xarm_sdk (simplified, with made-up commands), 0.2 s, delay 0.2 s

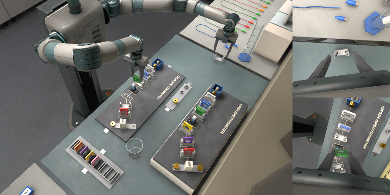R 434 39 137, 0 -1 -100, 98 17 0, 50. L 701 600 56, 0 0 -100, 98 20 0, 79. Base. Camera 1043 -646 1243, -35 45 -82, 78 62 0
right.set_servo_cartesian([433.9, 38.5, 136.7, 180.0, 0.9, 100.0])
right.set_gripper_position(330)
left.set_servo_cartesian([700.8, 599.8, 55.6, -180.0, 0.1, 101.5])
left.set_gripper_position(527)
base.move(0.0, 0.0, 0.0)

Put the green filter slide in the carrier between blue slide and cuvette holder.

right.set_servo_cartesian([418.5, 83.4, 108.1, 179.8, 0.4, 90.2])
right.set_gripper_position(304)
left.set_servo_cartesian([701.6, 599.6, 55.0, -180.1, -0.1, 101.5])
base.move(-0.1, -0.1, 0.0)
